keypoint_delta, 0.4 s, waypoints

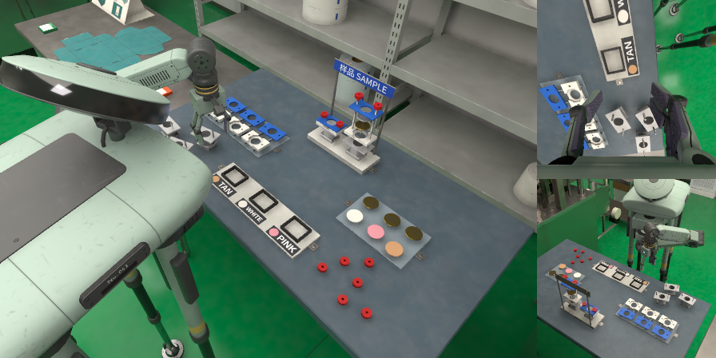R -163 716 855, 0 100 0, -87 0 -50, 75. Base. Camera 899, 0 73 68, 100 0 0

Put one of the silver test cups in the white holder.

R383541582466500536531500469
